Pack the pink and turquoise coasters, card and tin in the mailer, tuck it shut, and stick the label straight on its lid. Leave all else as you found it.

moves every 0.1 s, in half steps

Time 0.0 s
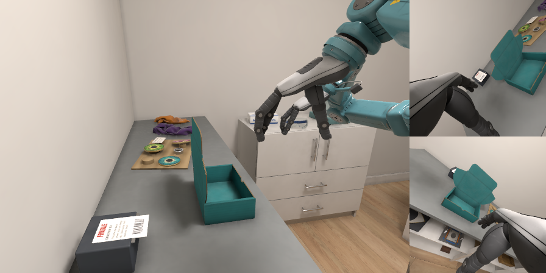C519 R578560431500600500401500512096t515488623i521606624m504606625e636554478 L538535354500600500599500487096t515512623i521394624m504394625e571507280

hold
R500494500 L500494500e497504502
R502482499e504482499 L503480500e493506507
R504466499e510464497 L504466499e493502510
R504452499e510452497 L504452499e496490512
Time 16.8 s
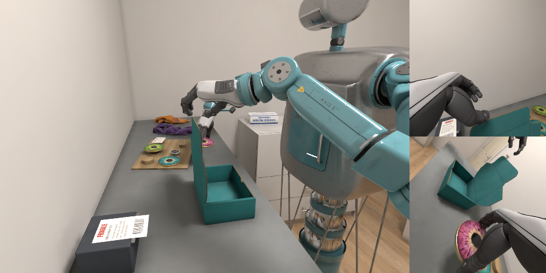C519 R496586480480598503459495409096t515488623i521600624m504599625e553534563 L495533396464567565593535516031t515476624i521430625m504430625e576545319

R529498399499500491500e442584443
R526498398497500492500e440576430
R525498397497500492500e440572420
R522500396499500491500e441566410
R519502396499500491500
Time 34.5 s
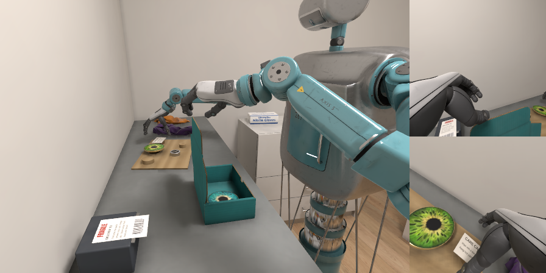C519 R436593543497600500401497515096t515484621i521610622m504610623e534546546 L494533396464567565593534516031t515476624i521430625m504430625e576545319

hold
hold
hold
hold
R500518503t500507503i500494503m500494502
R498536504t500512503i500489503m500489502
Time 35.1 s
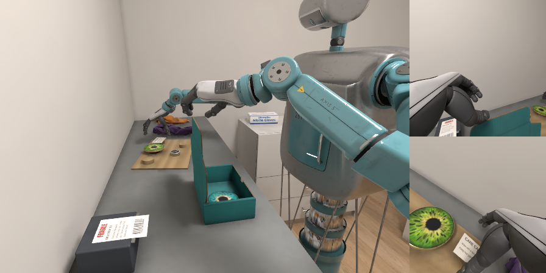C519 R436594543497600501401497515096t515485622i521609623m504609624e534547545 L495533396464567565593535516031t515476624i521430625m504430625e576545319

R500542503t500512503i500487503m500488502
R498536501t500508501m500490500
R500532500i500494500m500488500
R500528500t500505500i500495500m500495500
R500518500t500505500i500495500m500495500
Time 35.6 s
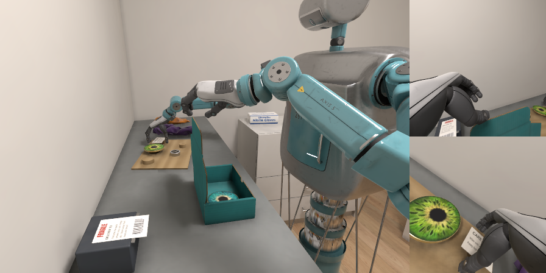C519 R436604543497600501401497515079t515498624i521593625m504591625e534550543 L495533396464567565593535516031t515476624i521430625m504430625e576545319

Rt500505500i500495500
Rt500504500
Rt500503500m500499500
Ri500498500m500497500
Rt500506500i500493500m500492500
Rt500511500i500488500m500488500
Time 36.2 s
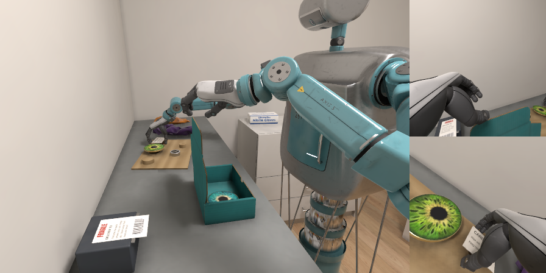C519 R436605543497600501401497515066t515506625i521586625m504586625e534551543 L495533396464567565593535516031t515476624i521430625m504430625e576545319

Rt500511500i500488500m500488500
Rt500510500i500495500m500495500
Rt500503500i500497500m500497500
Rt500503500i500498500m500499500
Rt500500499
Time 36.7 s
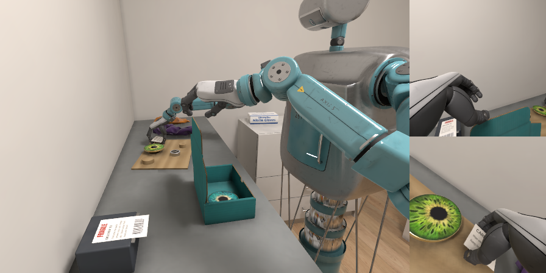C519 R436605543497600501401497515044t516517625i521576626m504576625e534551543 L495533396464567565593535516031t515476624i521430625m504430625e576545319

Rt500505499i500496499m500498499
hold
Rt500506500i500496500m500497500
R502494499m500497500
R502486499i500496500
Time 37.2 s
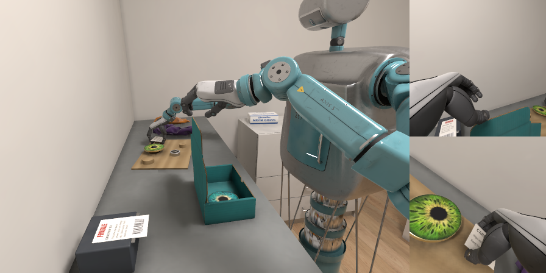C519 R436604543497600501401497515041t515518624i521574625m504575625e534550543 L495533396464567565593534516031t515476624i521430625m504430625e576545319

R500466500m500497499e502482513
R502442499500498500500t501504499
R509430491t501503500i500497500
R516426481500496500500t501502500i500498500m500501501
R532434462500494500500t501501500
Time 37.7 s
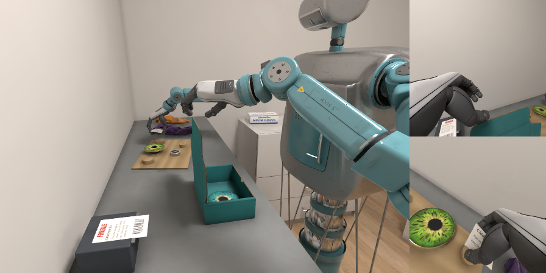C519 R438590541496600501401496513041t515518625i521574626m504573625e535545548 L495533396464567565593535516031t515476624i521430625m504430625e576545319

R548444444499490498500i499499500
R559454431499488498500t500501500
R563460426499488498500
R566462424499488498500t500501500
R566462424499488498500
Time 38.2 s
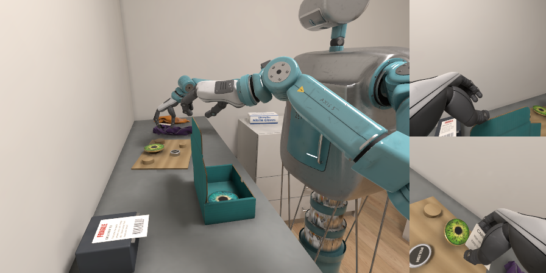C519 R453577523496600501400496503042t516517625i521574626m504574626e543540556 L495533396464567566593534516031t515476624i521430625m504430625e576545319

R564462425499488498500
R563462423499486498500
R563462423500486497500t500502500e500490503
R565462422500488497500e490490497
R565462422499488498500e486498490
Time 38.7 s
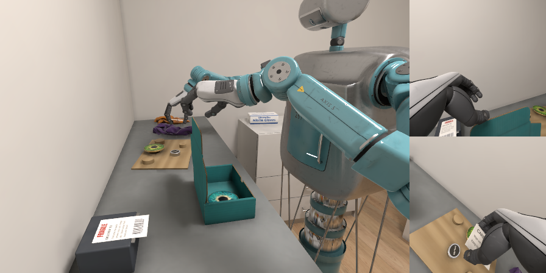C519 R470567503497600501400497492042t516517625i521574626m504574626e544537557 L495533396464567565593535516031t515476624i521430625m504430625e576545319

R563462423499486498500
R562460424499486498500
R563462423499488498500
R563466423500488497500t500501500
R562468422500486497500i501499500
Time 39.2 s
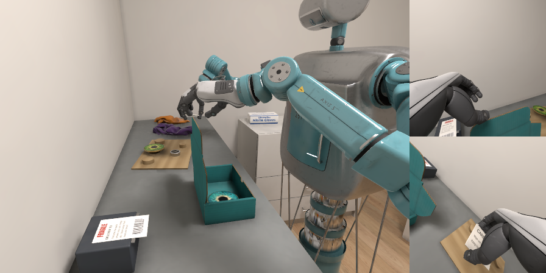C519 R487557483498600500402498481042t516517625i521574626m504574626e535539550 L495533396464567565593534516031t515476624i521430625m504430625e576545319

R560476415499486498500e445500443
R555490409499486498500e445482443
R547504408502486499500e445472441
R542518407502486499500e450478437
R533532405499486498500e457488433
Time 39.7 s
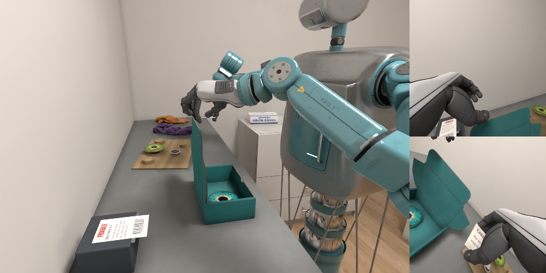C519 R501555459498600501405499468043t516516625i522574626m504574626e521536534 L495533396464567565593535516031t515476624i521430625m504430625e576545319

R527542407499486498500e465506429
R521548409499488498500e472524426
R519552410499488498500e480532423
R518554411499486498500
R518554411498486501500
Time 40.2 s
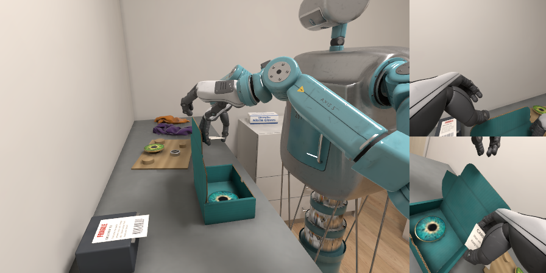C519 R507568435500600501410500457043t516516625i522574626m504574626e514541514 L495533396464567565593534516031t515476624i521430625m504430625e576545319

R518554411498488501500
R518554408499488498500
R519554410499488498500
R517554414500488500500e507522431
R515558431498490501500e510520449
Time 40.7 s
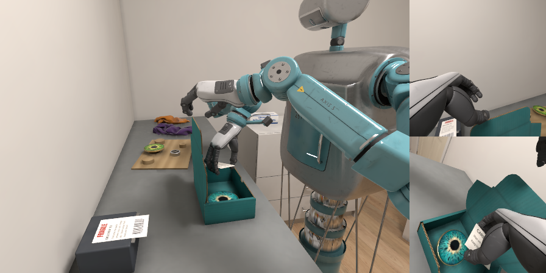C519 R512583411500600501415501447043t516516625i522574626m504574626e515549493 L495533396464567565593534516031t515476624i521430625m504430625e576545319

R508556450498492501500
R504536475
hold
hold
hold
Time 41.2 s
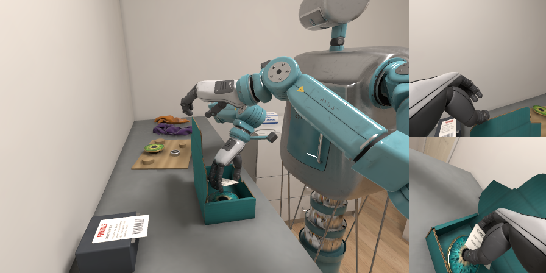C519 R513591404500600500417500444043t516516625i522574626m504574626e516552489 L495533396464567565593535516031t515476624i521430625m504430625e576545319

hold
R500520500
R500542500
R500550503
R500548503
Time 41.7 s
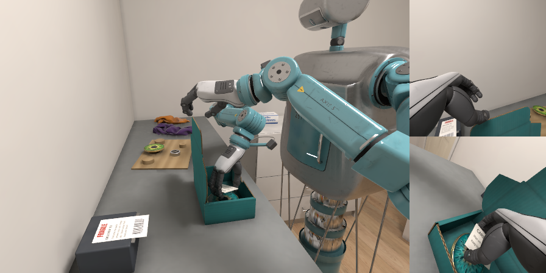C519 R513597404500600500417500444043t516516625i522574626m504574626e518556490 L495533396464567565593534516031t515476624i521430625m504430625e576545319

R500540500
R500530500
R502516499
R500506500
Ri499499500
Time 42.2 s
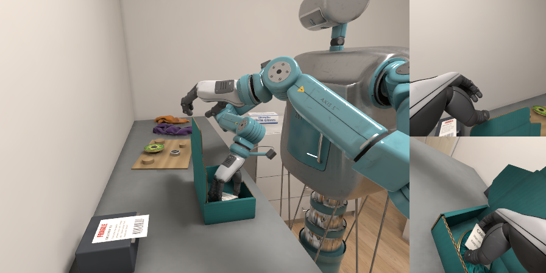C519 R513603404500600500417500444043t515516625i522574626m504574626e520558490 L495533396464567565593535516031t515476624i521430625m504430625e576545319

hold
Ri500499500
Rt500501500i501500500
Rt500499500i501501500m500501500
Rt500498500i500502500m500502500
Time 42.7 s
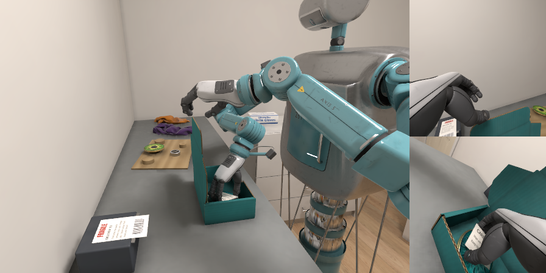C519 R513603404500600500417500444043t515516625i522574626m504574626e520558490 L495533396464567565593535516031t515476624i521430625m504430625e576545319

Rt500497500i500503500m500503500
Rt500496500i500503500m500503500
Rt500493500i500508500m500508500
Rt500487500i500514500m500514500
Rt500486499i499516499m500516499
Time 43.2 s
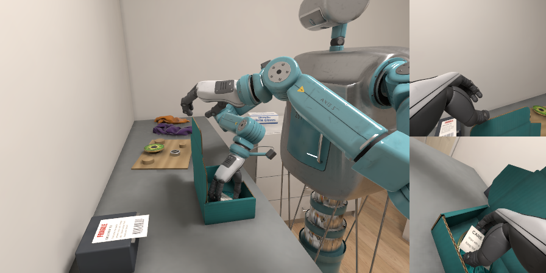C519 R513604404500600500417500444058t515510625i522583626m504582625e520559490 L495533396464567565593535516031t515476624i521430625m504430625e576545319

Rt500488499i499507499m500513499
R500500503t500495499i499500500m500509499
R498490501t500503500i500497500m500505500
R500474500t500506501m500500501
R502452499m500495501e485474496
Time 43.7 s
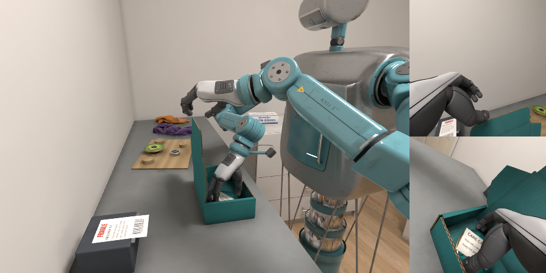C519 R513601404500600500417500444074t515503624i521588625m504595625e519558490 L495533396464567565593534516031t515476624i521430625m504430625e576545319

R501436502m500494500
R498428514t500501500m500495501
R498434531m500497500
R500456562m500499500
R501480588
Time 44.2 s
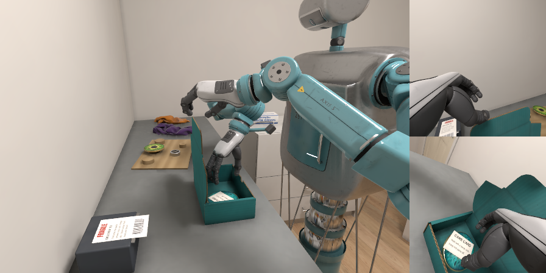C519 R513585411499600500417499444068t515505625i521588625m504588625e515551495 L495533396464566566593535516031t515476624i521430625m504430625e576545319

R501496602e504492603
R498500604e512486610
R494500605
R488502604
R479504601502502499500
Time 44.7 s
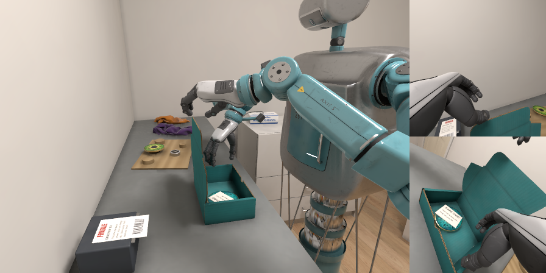C519 R512585439499600500417500444068t515505625i521588625m504588625e520548525 L495533396464566566593535516031t515476624i521430625m504430625e576545319

R469504598
R460504595
R452506591
R443506585500502500500e552454576
R436508582
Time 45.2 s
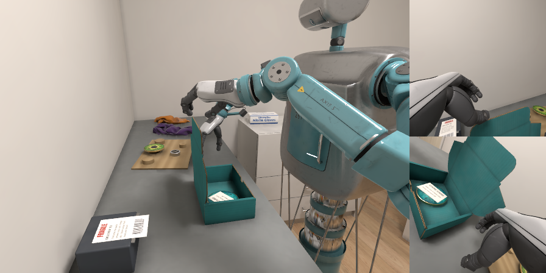C519 R501586464500600500416500445068t515505625i521588625m504588625e534538549 L495533396464567566593535516031t515476624i521430625m504430625e576545319

R432506580
R431506579
R431508579
R431508579500502500500
R432508578
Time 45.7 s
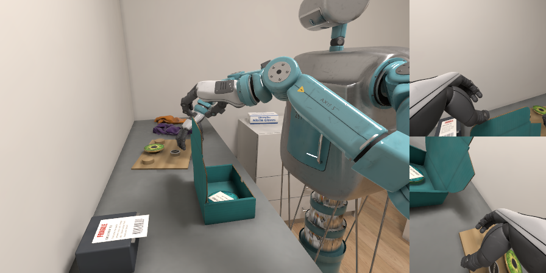C519 R482588485500600500416500446068t515505625i521588625m504588625e543531558 L495533396464567565593535516031t515476624i521430625m504430625e576545319

R432506578
R431506579
R433508575
R444522562
R459530549
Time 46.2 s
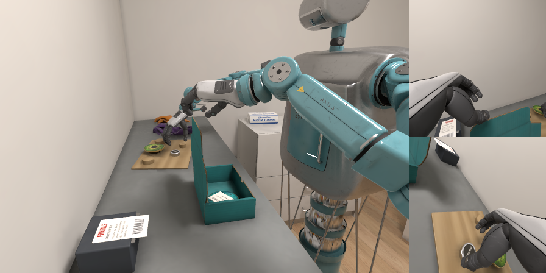C519 R465591504500600500416500446068t515505625i521588625m504588625e543531559 L495533396464567565593535516031t515476624i521430625m504430625e576545319

R476524529
hold
hold
hold
R500500500500502500500
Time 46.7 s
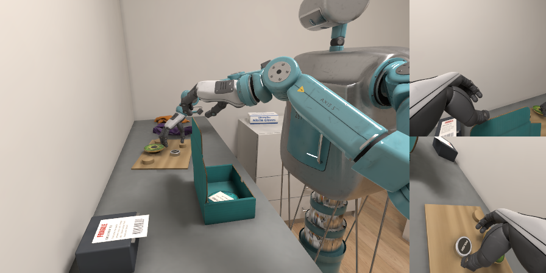C519 R462594508500600500416500446068t515505625i521588625m504588625e543532558 L495533396464567565593535516031t515476624i521430625m504430625e576545319

R500504500
R502526499
R502550499
R500556500
R500546500
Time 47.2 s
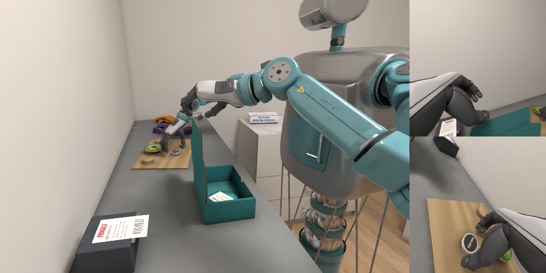C519 R462602508500600500415500447068t515505625i521588625m504588625e542535557 L495533396464567565593534516031t515476624i521430625m504430625e576545319

R502526499
R500508500
hold
hold
Rt500504499i500493500m500494500
Rt500510499i500487500m500489500
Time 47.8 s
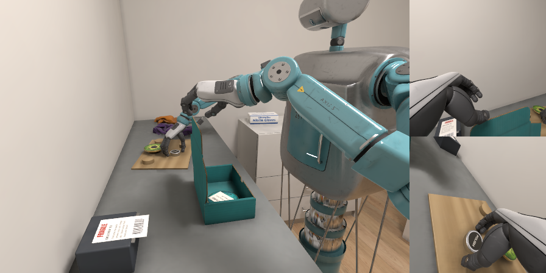C519 R462606508500600500415500447062t515508624i521584625m504585625e541536556 L495533396464567565593535516031t515476624i521430625m504430625e576545319

Rt500511500i500487500m500488500
Rt500512500i500489500m500488500
Rt500509500i500496500m500495500
Rt500497500i500501500m500496500
Rt501503500i500497500m500500499
Rt501508499i500493499m500498499
Rt501514498i500492499m500498499
hold
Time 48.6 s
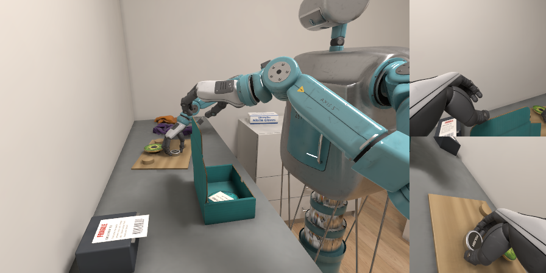C519 R462605508500600500415500447042t515517624i521574625m504574625e541536556 L495533396464567565593535516031t515476624i521430625m504430625e576545319

R500498500t501514498i500490499m500495500
R500492500
R500476500i499490498m500495499e501484504
R500450500
R507432495
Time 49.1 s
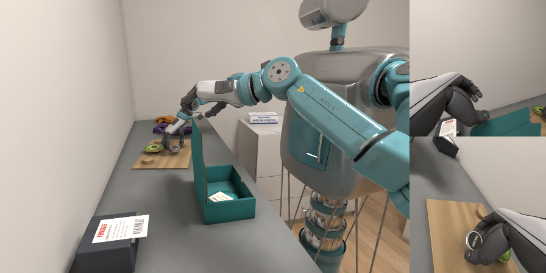C519 R462600508500600500415500447041t515517624i521574625m504572625e542533557 L495533396464567565593535516031t515476624i521430625m504430625e576545319

R517426486
R535438470
R558460451
R575478437500502500500
R582488432
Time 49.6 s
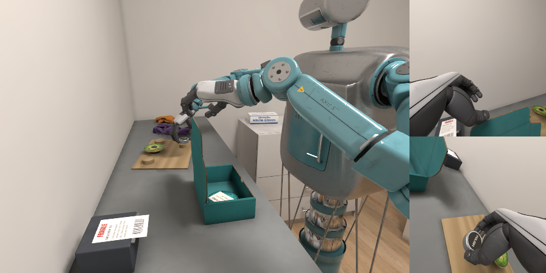C519 R476586496499600500415499448041t515517624i521574625m504572625e546528561 L495533396464567565593534516031t515476624i521430625m504430625e576545319

R583494426499502498500
R580496423
R574496418499502498500
R565496412
R556496406500502500500e444530456
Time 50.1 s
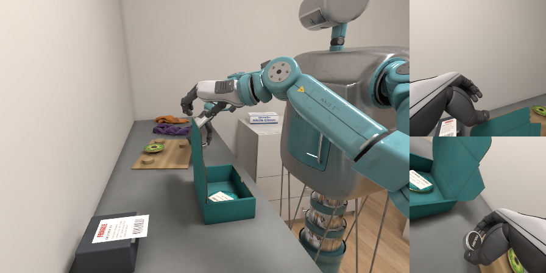C519 R496585475500600500414500449041t515517624i521574625m504572625e542532558 L495533396464567565593535516031t515476624i521430625m504430625e576545319

R548496402
R537496397499502498500
R531498395
R525498394500502500500
R521498392
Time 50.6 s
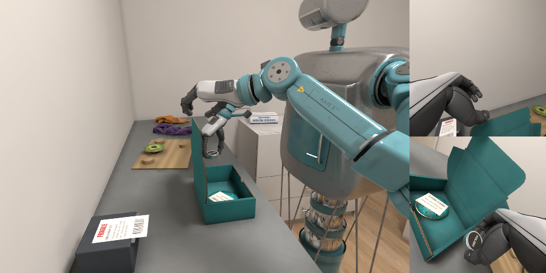C519 R504584447500600500413500451041t515517624i521574625m504572625e524543536 L495533396464567565593535516031t515476624i521430625m504430625e576545319

R520506400e456528389
R517522417500502500500e472524409
R512524445
R505514477
hold
